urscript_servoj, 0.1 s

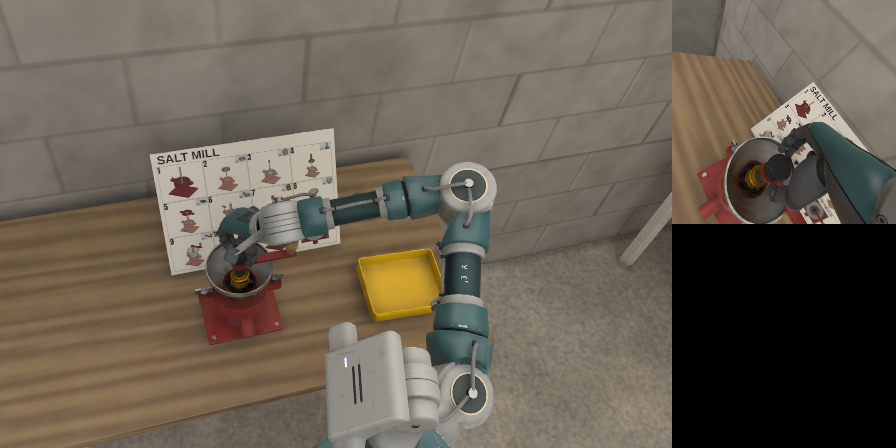R joints 113 45 -114 111 67 -59 69, 569 -107 1007, 1 0 -100, 99 11 1, 46, tips 15 16 124, 23 77 126, 7 78 126, -10 41 66, -22 40 59. Torso joints 678. Base. Camera -87 302 2153, 42 -43 -80, -61 -78 10
servoj([1.9709, 0.7939, -1.9974, 1.9447, 1.1653, -1.0316, 1.1984])
rq_move(132)
set_thumb([0.015, 0.016, 0.124])
set_index([0.023, 0.077, 0.126])
set_middle([0.007, 0.078, 0.126])
set_ring([-0.010, 0.041, 0.066])
set_little([-0.022, 0.040, 0.059])
set_torso([0.678])
set_base([0.000, 0.000, 0.0000])

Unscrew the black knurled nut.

servoj([1.9766, 0.6524, -1.9982, 1.9165, 1.1487, -1.3365, 1.7003])
set_index([0.024, 0.078, 0.126])
set_middle([0.007, 0.077, 0.126])
set_ring([-0.010, 0.041, 0.065])
set_little([-0.021, 0.039, 0.060])
